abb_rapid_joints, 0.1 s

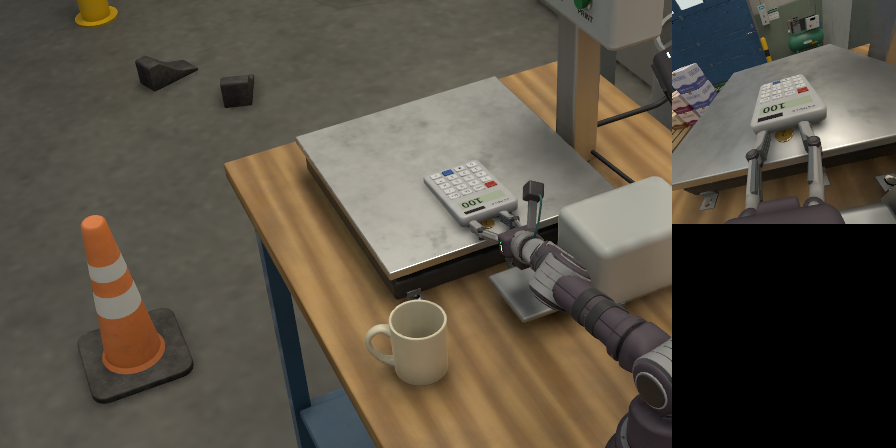R joints 33 87 -44 60 -6 -36 -139, 324 -396 82, 66 -68 -30, -72 -70 0, 38. Camera -69 823 1108, 38 -69 -62, -91 -40 -11
MoveAbsJ [32.8,87.1,-43.7,59.8,-6.1,-35.9,-139.2], vmax, fine, tool0;
g_MoveTo 37.6;

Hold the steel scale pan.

MoveAbsJ [33.5,87.8,-43.7,57.2,-6.2,-34.2,-139.0], vmax, fine, tool0;
g_MoveTo 37.5;
